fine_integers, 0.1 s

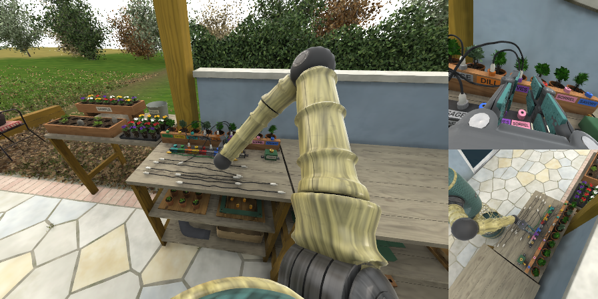R 738 -537 138, 69 -72 -9, -72 -69 -4, 25. Base. Head -36 35. Camera 122 -53 616, 66 -48 -57, -59 -81 0
73832,-53705,13835,18332,-8166,17044,2517,0,0,0,-6258,6105

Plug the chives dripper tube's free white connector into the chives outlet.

72060,-51107,14188,19134,-9772,15901,5616,-10,0,0,-6251,6105
